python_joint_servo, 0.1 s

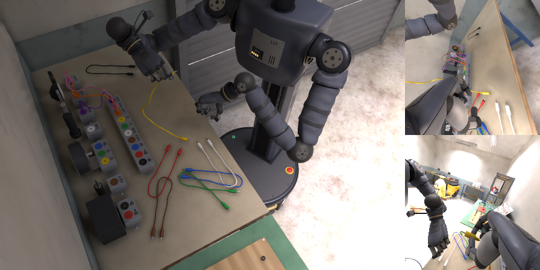R joints 48 40 -8 106 110 -98 -9, 432 -180 349, -24 43 -87, 34 88 34, 1, tips 18 35 106, 19 56 108, 6 45 62, -10 43 56, -22 42 51. L joints 37 11 -63 131 24 -92 -8, 362 -77 142, 43 5 -90, -13 99 0, 15, tips 17 -25 106, 17 -68 107, 7 -43 74, -10 -40 66, -21 -39 59. Torso joints 757. Base. Camera 1027 409 1214, -45 -35 -82, -60 80 0
right.servo_j([0.835, 0.694, -0.141, 1.854, 1.927, -1.709, -0.159])
right.gripper.move(0.001)
right.move_thumb(0.018, 0.035, 0.106)
right.move_index(0.019, 0.056, 0.108)
right.move_middle(0.006, 0.045, 0.062)
right.move_ring(-0.010, 0.043, 0.056)
right.move_little(-0.022, 0.042, 0.051)
left.servo_j([0.646, 0.187, -1.098, 2.287, 0.413, -1.598, -0.148])
left.gripper.move(0.015)
left.move_thumb(0.017, -0.025, 0.106)
left.move_index(0.017, -0.068, 0.107)
left.move_middle(0.007, -0.043, 0.074)
left.move_ring(-0.010, -0.040, 0.066)
left.move_little(-0.021, -0.039, 0.059)
torso.move(0.757)
base.move(0.000, 0.000, 0.000)

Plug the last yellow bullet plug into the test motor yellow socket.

right.servo_j([0.837, 0.692, -0.144, 1.846, 1.919, -1.708, -0.168])
right.gripper.move(0.000)
right.move_thumb(0.019, 0.044, 0.102)
right.move_index(0.021, 0.047, 0.103)
right.move_ring(-0.010, 0.043, 0.055)
right.move_little(-0.021, 0.041, 0.052)
left.servo_j([0.645, 0.184, -1.098, 2.286, 0.412, -1.598, -0.148])
left.move_middle(0.007, -0.044, 0.075)
